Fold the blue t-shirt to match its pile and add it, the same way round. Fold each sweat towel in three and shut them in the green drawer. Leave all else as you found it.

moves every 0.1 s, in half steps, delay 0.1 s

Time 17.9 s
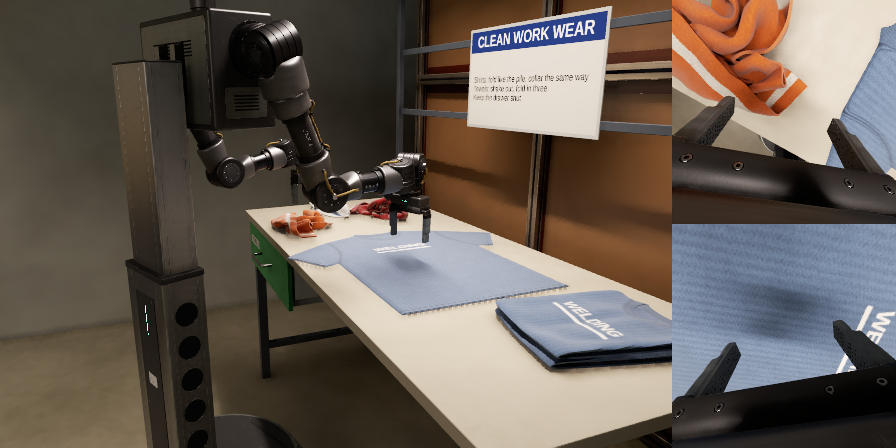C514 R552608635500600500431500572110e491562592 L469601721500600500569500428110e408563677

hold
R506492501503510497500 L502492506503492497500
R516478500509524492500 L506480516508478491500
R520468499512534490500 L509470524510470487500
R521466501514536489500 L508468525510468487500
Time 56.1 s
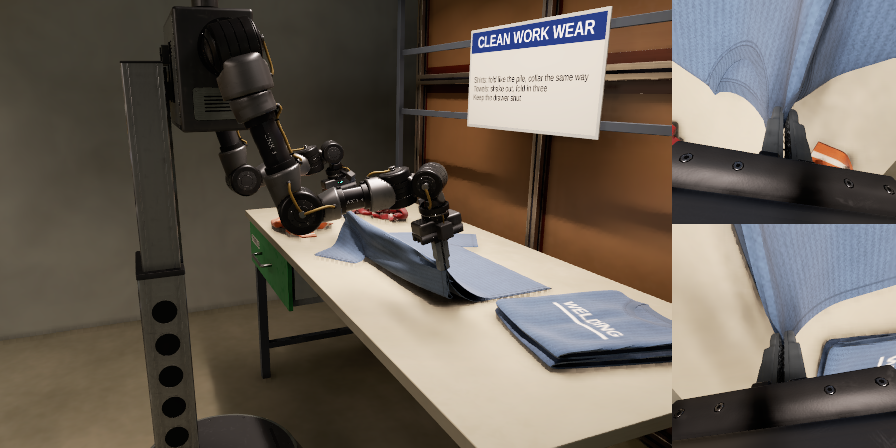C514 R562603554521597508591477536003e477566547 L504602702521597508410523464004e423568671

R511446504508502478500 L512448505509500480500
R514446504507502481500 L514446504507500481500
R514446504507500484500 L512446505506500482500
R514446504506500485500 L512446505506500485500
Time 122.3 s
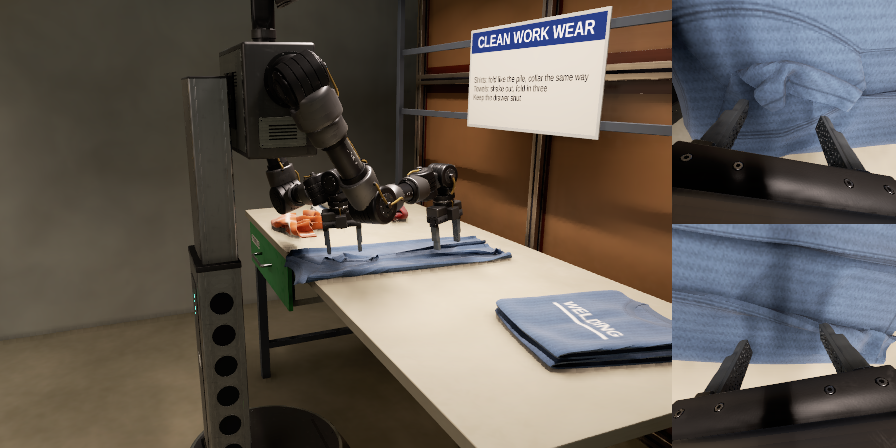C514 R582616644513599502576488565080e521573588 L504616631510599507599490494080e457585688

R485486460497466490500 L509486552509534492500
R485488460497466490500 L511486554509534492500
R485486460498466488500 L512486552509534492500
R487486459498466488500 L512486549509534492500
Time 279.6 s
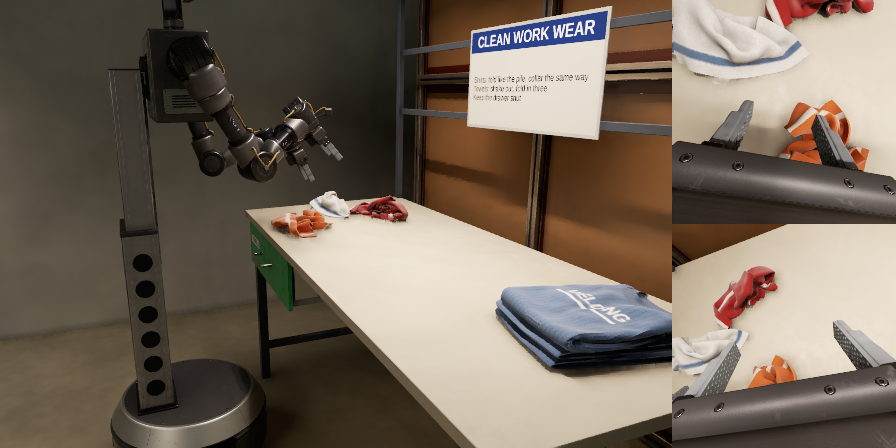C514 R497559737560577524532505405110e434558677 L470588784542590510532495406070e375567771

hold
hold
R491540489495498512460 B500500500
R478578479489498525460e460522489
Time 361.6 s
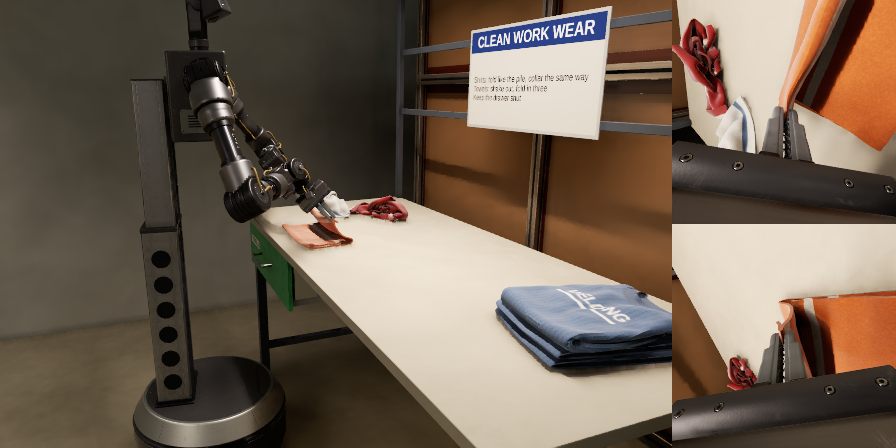C514 R493606690559578523428563471004e441569604 L469606749559578523428563472004e425562813

R467532486500500497500e546476506 L468530490
R470532486501500494500e515498511 L470530489500500497500
R472532485e492512512 L469532487502500496500
R472532485500500497500e478514505 L470532489
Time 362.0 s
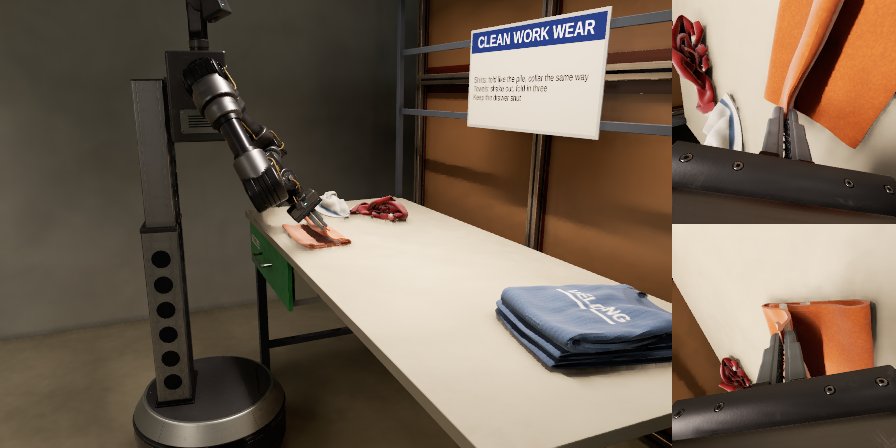C514 R486613687560576524429565472004e451564603 L463613747560576524429565472004e429561811

R471534487502500496500e473516502 L470532489503500497500
R470532489501500494500 L469532487502500496500
R470532489501500494500 L470530489502500496500
R480522491 L480520491
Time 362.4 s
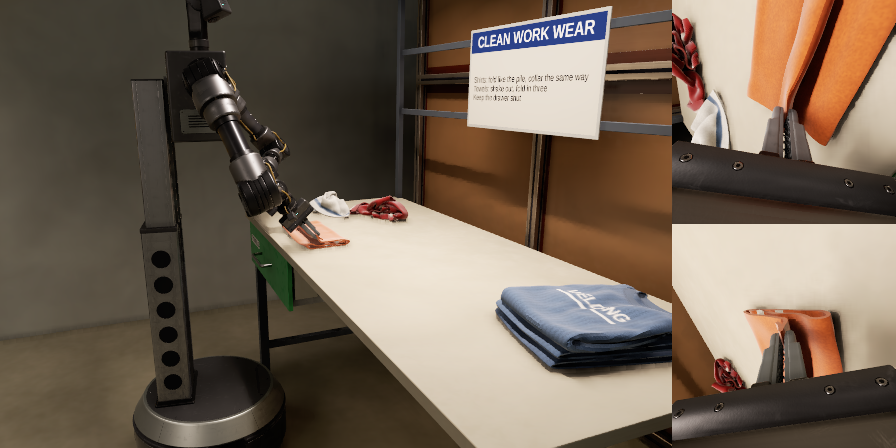C514 R480620684562574525431567472004e446567603 L457620744563574525431568473004e433561805

hold
hold
hold
L498500501
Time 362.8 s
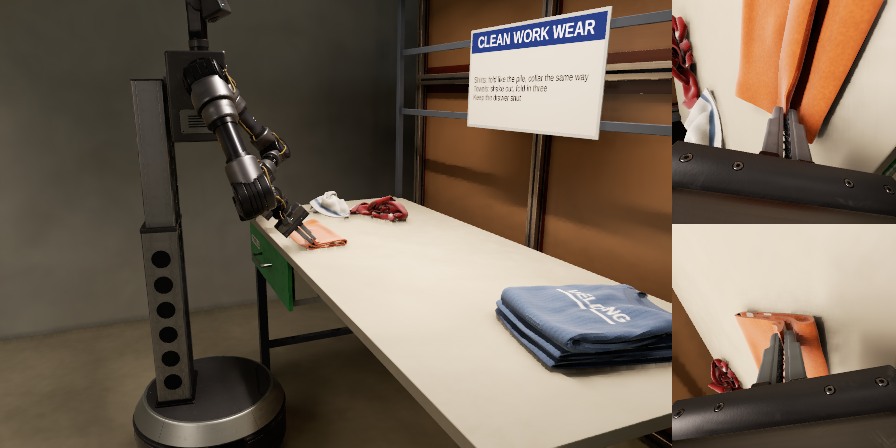C514 R477623683563574525432568473004e443568603 L454622743563573525432568473004e433562803

R500500500500500500521 L498500501500500500521
R503490503500500503500 L501490502500500503500
R507480505499502508540 L505480503496500508540
R511480507497502513529 L507482505495500512540
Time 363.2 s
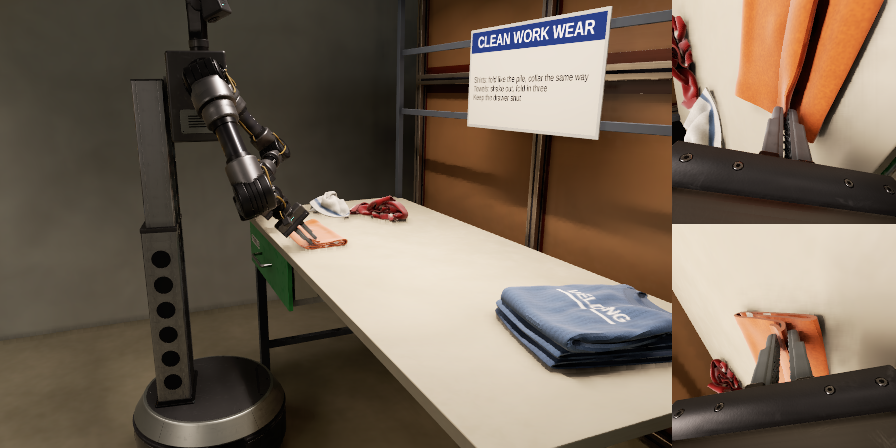C514 R477623683563574524431567472012e443568603 L454622743563574525431568473004e432562804

R509486508494500515500 L509488505493500514527
R509490508494500515522e498486473 L510492502493500514535
R507490512497498515500e454508473 L510494502493500514500
R505494509496498514500e418532485 L507496502495500512500
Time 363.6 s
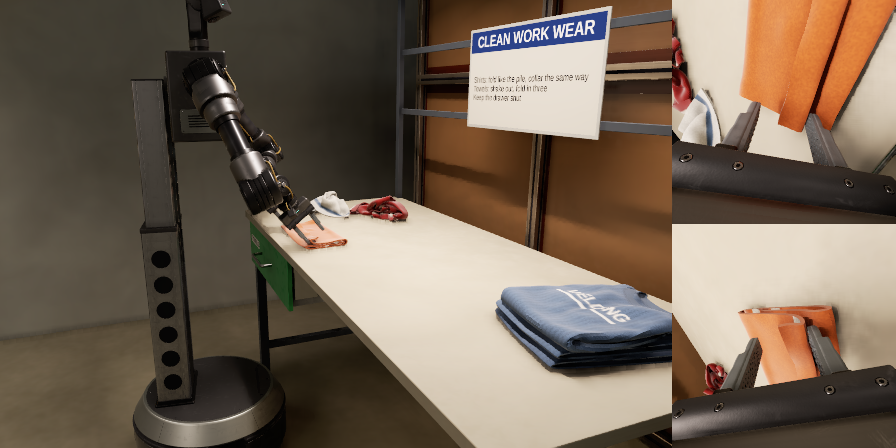C514 R479619685556580522425560471055e447565601 L456619744556580522426560471054e424565809

R505494503496498511500e394552513 L505496503496502511500
R508494504496500511500 L507496502495502509500
R505500493495500509500 L507498502496500508500
R500506487495502507500 L504498505
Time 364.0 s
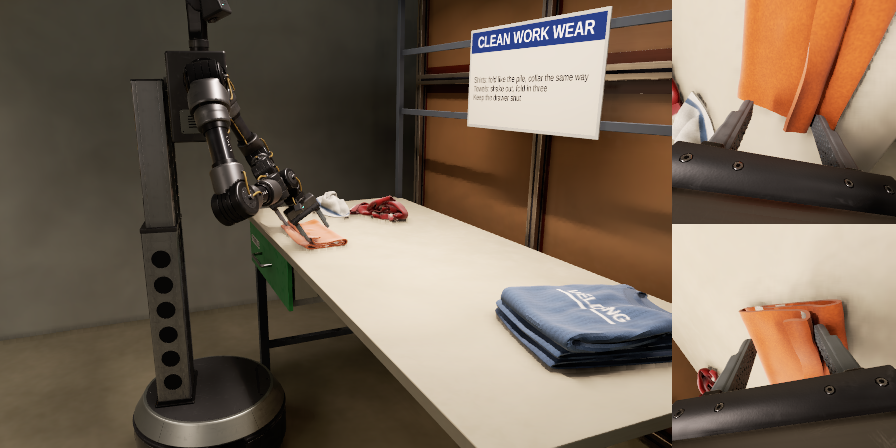C514 R482617687548586520420552469069e425575605 L457618745547586518420550469070e414570811

R502502490 L501500502498500501500
hold
hold
hold
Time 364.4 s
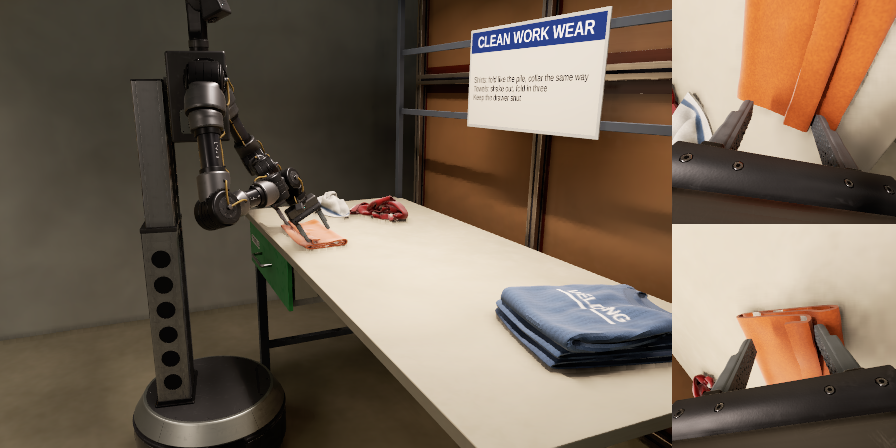C514 R482618685545588517418548469069e416579610 L458618745545588517418548468070e411571810

hold
R498498501
L498500501
R501500502
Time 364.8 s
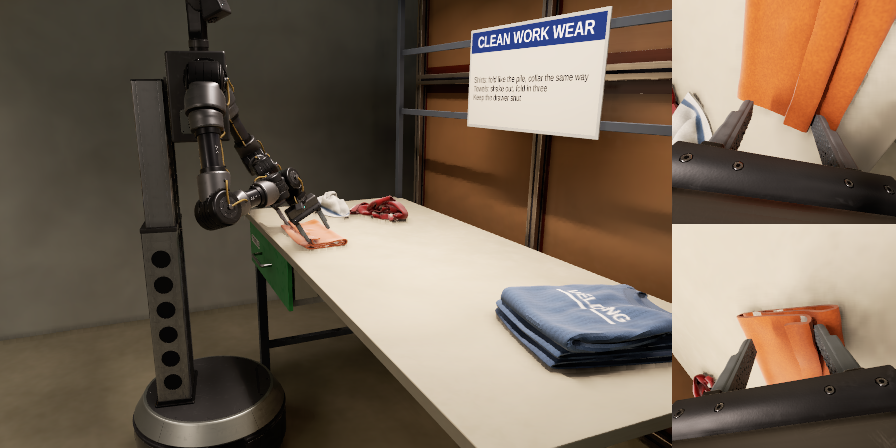C514 R481618685545587517418549469069e416579610 L458618745545588517419548468070e411571810

hold
hold
hold
R497502503496500511525 L501504489496500511525
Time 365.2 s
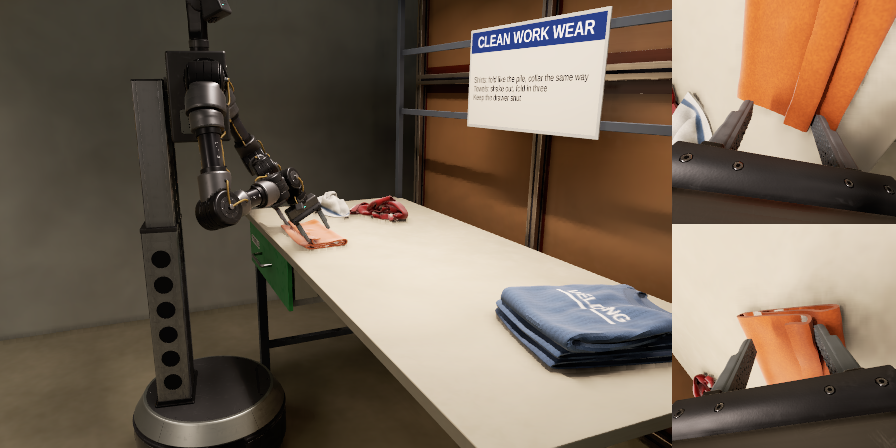C514 R482618685545587517418549469069e417579610 L458618745545588517419548468070e411571811

R490510500492500522500 L501510479492500522500
R477518498489500527500 L495514475490500526500
R483514498488500526500e471510610 L495514478492500525500
R491514495489500525500e496504586 L496514483492498525500
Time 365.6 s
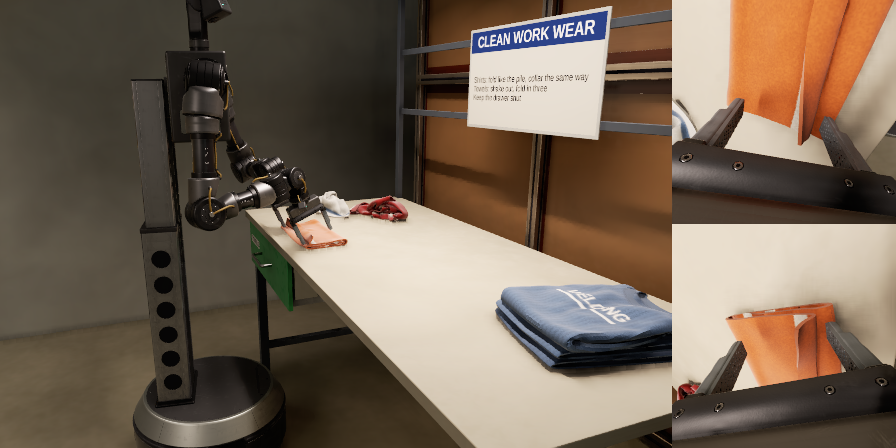C514 R480620686534593514413537466094e401586633 L458620742534593513413536466095e400579801

R492514494490500526500e507500565 L494514487492498525500
R491512495489500525500e515500547 L489512493491500523500
R486510499491500523500e516498538 L487510497491500520500
Re511500522 L492506499495500512500
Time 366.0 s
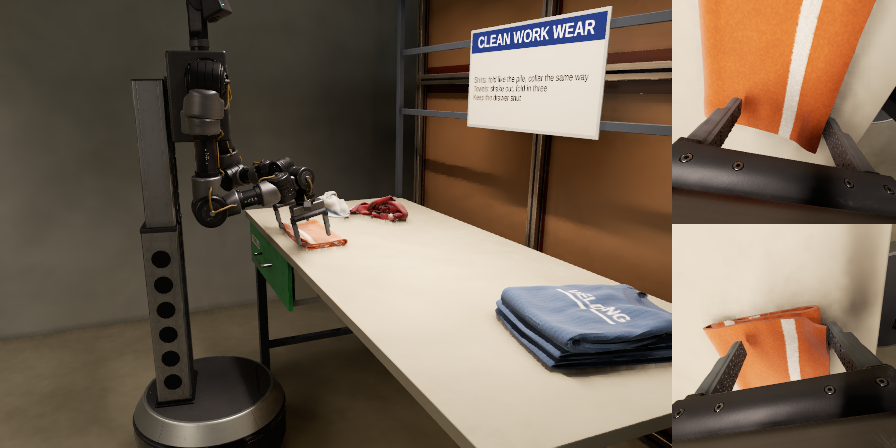C514 R478623685517598507408518464094e401586648 L456622739516598507408518464095e390584785

L497502500
hold
hold
hold
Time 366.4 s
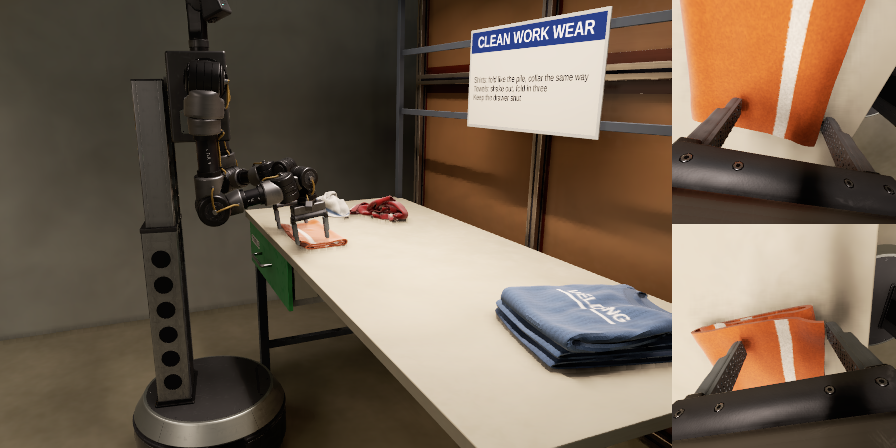C514 R477623685511599505408512464094e402586651 L455623739511599504407512464095e388585781

hold
R500500500
R500502497
hold
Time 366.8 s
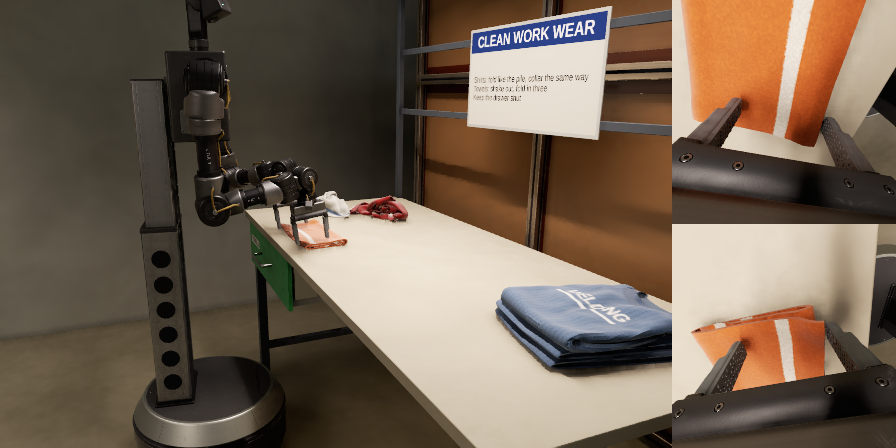C514 R476623685511599505408512464094e402586651 L455623739511599504408512464095e388585781

hold
hold
B496500500
B484500500
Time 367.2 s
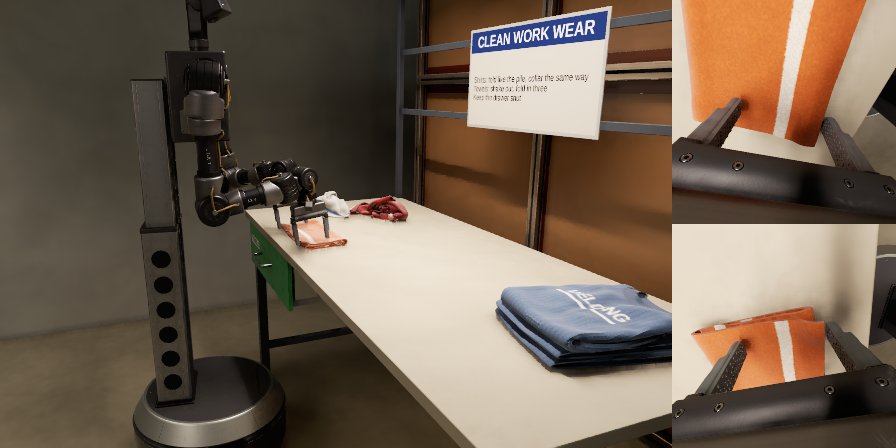C514 R477623684511599505408512464094e402586651 L455623739511599504408512464095e388585781

B468500500
B455500500
B451500501
B455500501
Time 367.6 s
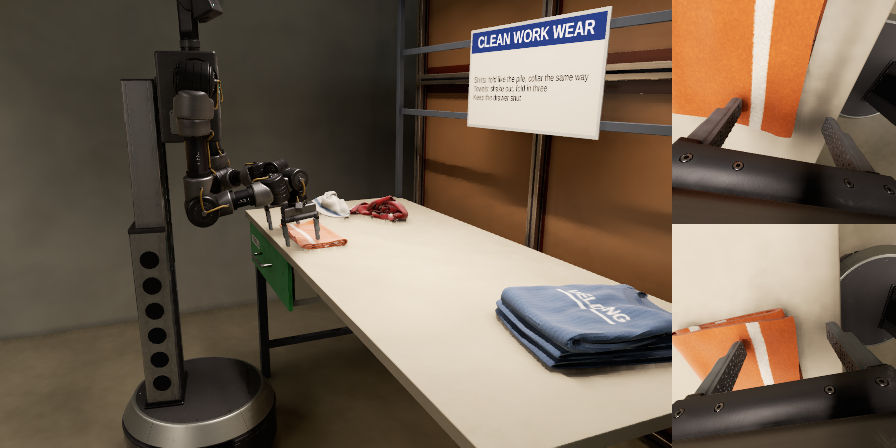C514 R466624682511599505407512464094e391586648 L444624737511599504407511464095e376585779

B467500501
B483500500
hold
hold
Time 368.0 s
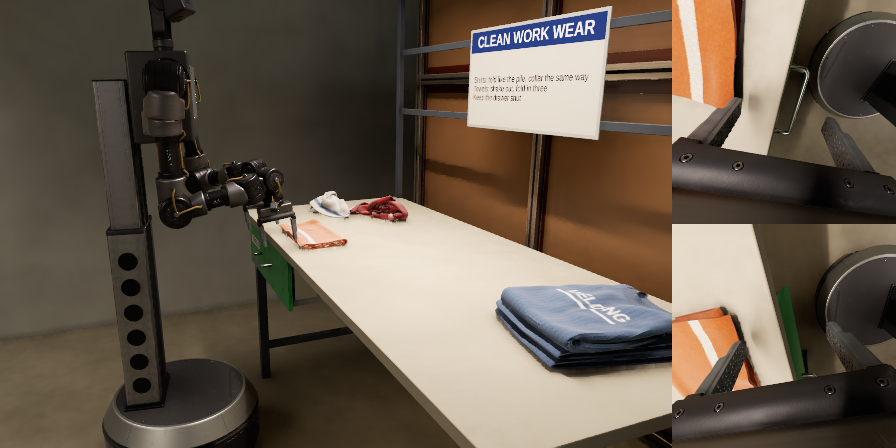C514 R450623679512599505408513464094e376586645 L428623734512599505408512464095e362585776

R503502500498500501500
hold
hold
hold
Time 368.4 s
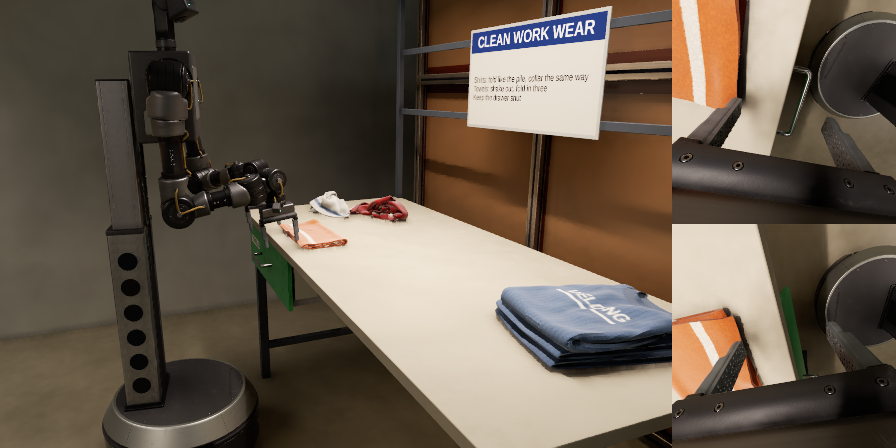C514 R451624679511599504408512464094e377586645 L430623734511599504408512464095e362585776

hold
hold
B493500500
B479500500
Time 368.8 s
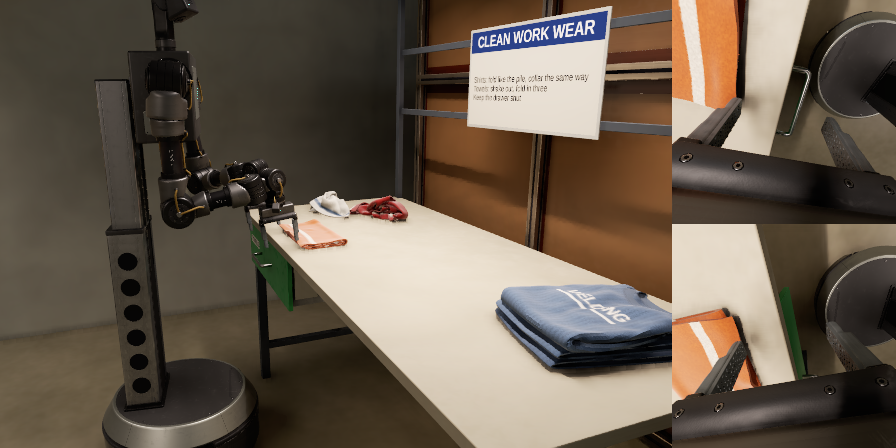C514 R451624679511599504408512464094e377586645 L430623734511599504408512464095e362585776

B466500500
B463500500
B470500501
B485500501
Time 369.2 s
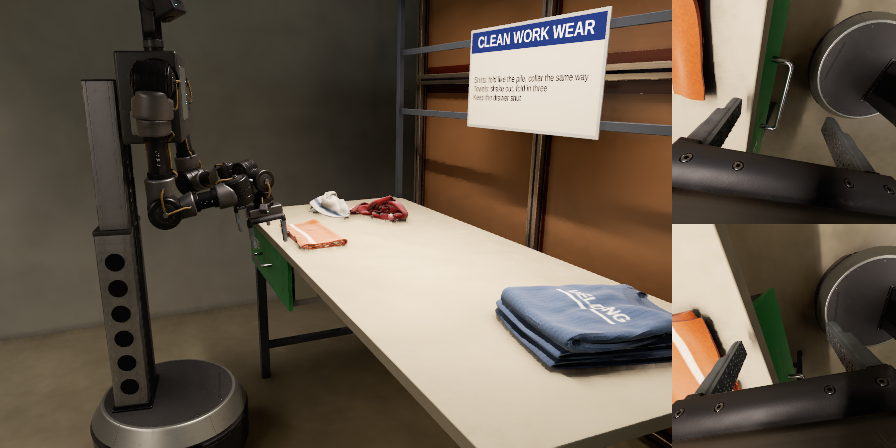C514 R441624677510599504407511464094e365586643 L420623732511599504407512464095e350585773

hold
hold
hold
hold
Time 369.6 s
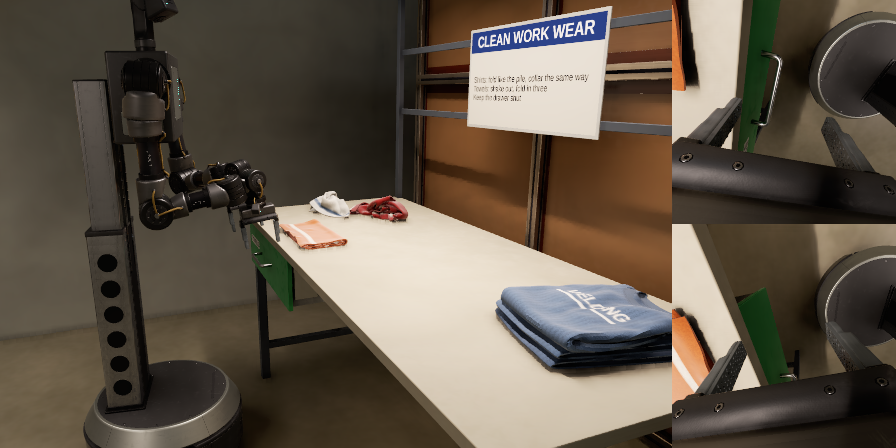C514 R436624676511599504408512464094e362586642 L414623731511599504408512464095e347585773

hold
hold
hold
hold
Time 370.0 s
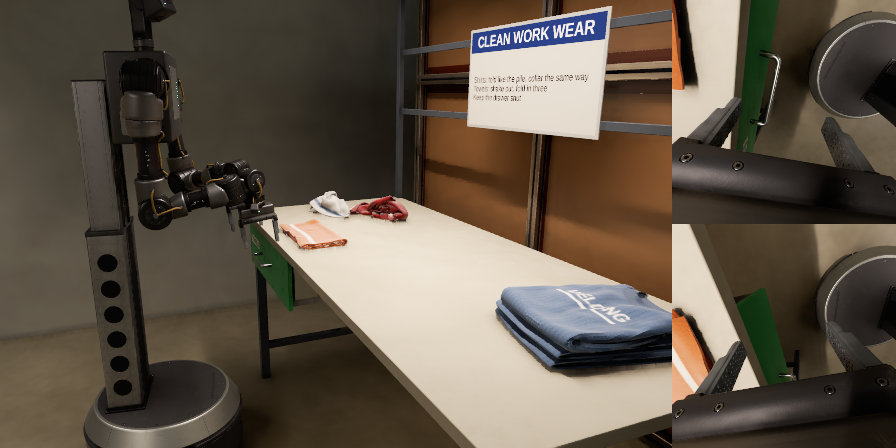C514 R435623676511599504408512464094e362586642 L414623731511599504408512464095e346585773

hold
hold
R508486501500500497475 L494508505505500488460
R520476502502500496500 L489520512509500477460
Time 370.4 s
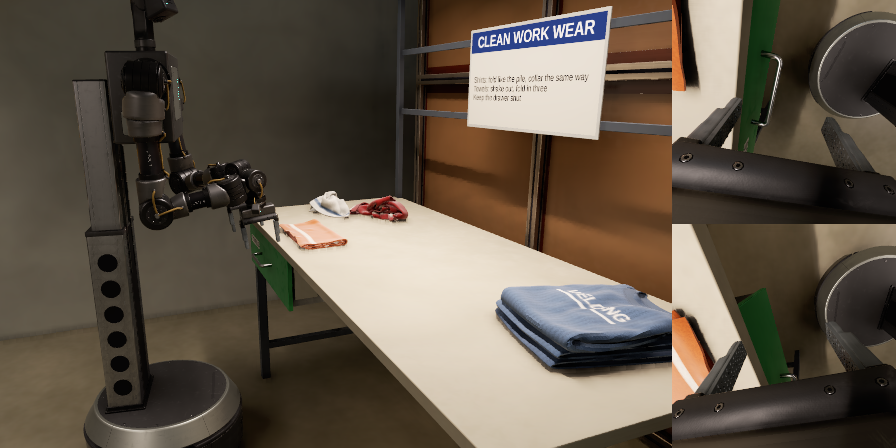C514 R436623676511599504408512464094e362586642 L414623731511599504408512464095e347585773

R527470504503500495500 L487526516511500473460
R527468504503500495500 L486524514508500472460
R526468500501500494500 L483522514508500472464
R523470499501500494500 L482524512510502474500
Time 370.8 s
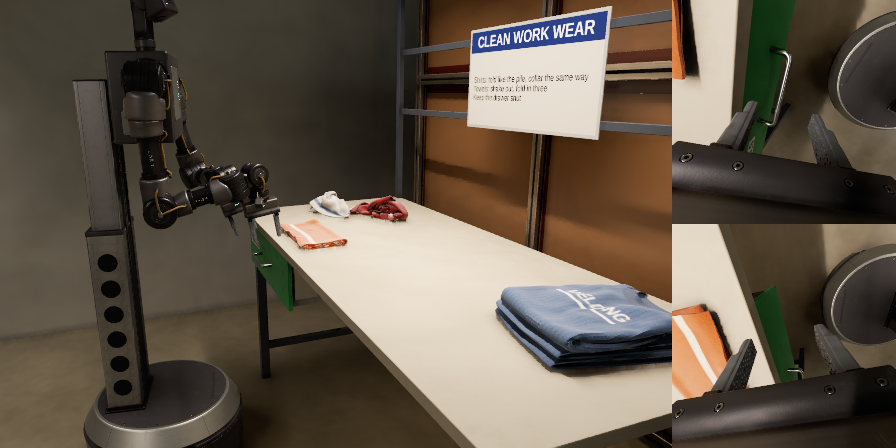C514 R439619676514599506408515464069e364586645 L412627733526596511411529465061e354580792

R526470500502500493500 L483524511510502474500
R528470503 L484526516510500474500
R536474506 L494538524509500477500
R547478510502500499500 L501554530509500480500
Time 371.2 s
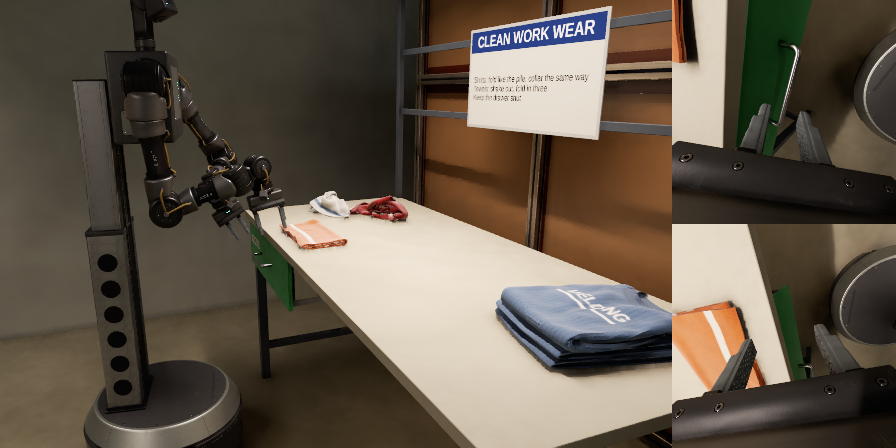C514 R445611676518598507409519464069e369585647 L408633736548586518420551469032e382566801

R554480512 L508560532507500481500
R554480512 L510560531507500481500
R554480512 L510558531509500480500
R551482512 L509554529507498481500
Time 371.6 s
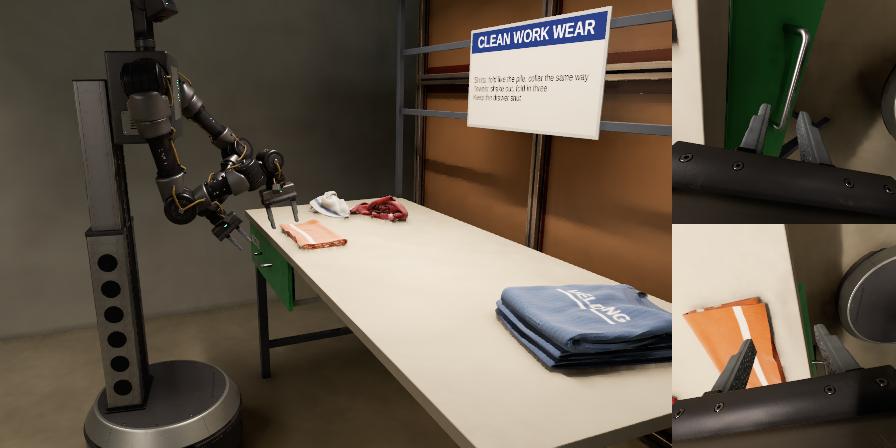C514 R455607679518598508409520464069e379584651 L409643741559578522428563472032e397559791

R532488507 L506532516505500488500
R511494504 L499510506
L498500501
hold
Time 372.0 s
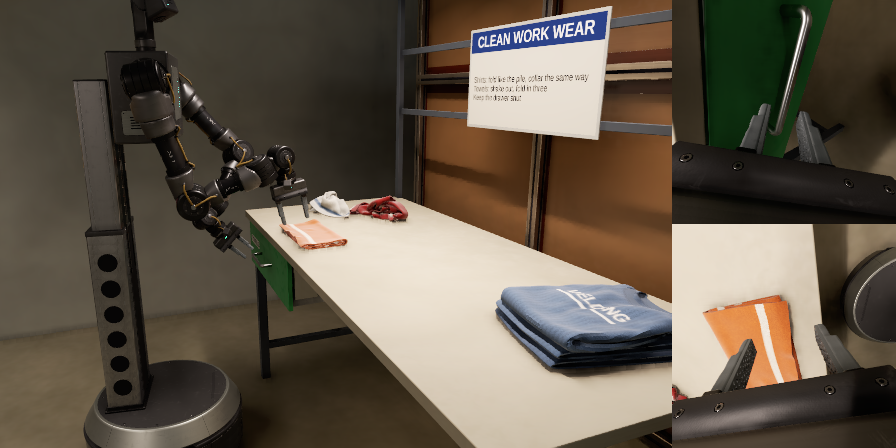C514 R463605681518598508409520464069e386582653 L411652746567569526435572475032e399561783

hold
hold
L502500499
L503500497
